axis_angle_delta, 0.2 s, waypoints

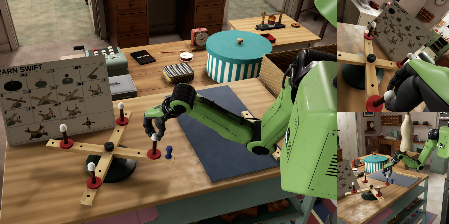R 486 -295 161, 0 0 -100, 84 -55 0, 15, tips 15 31 124, 23 62 125, 6 61 125, -10 43 56. Base. Camera 260 586 947, 16 -78 -60, -98 -21 1

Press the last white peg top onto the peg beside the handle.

position: 0.5 -2.5 0.0; rotation: 0.00 0.00 -1.00 6.0; gripper: 0.0; thumb: 0.1 1.4 -0.4; index: -0.1 -0.6 -0.2; middle: 0.0 -0.6 -0.2; ring: 0.0 0.0 0.0
base: 0.0 0.0 0.0
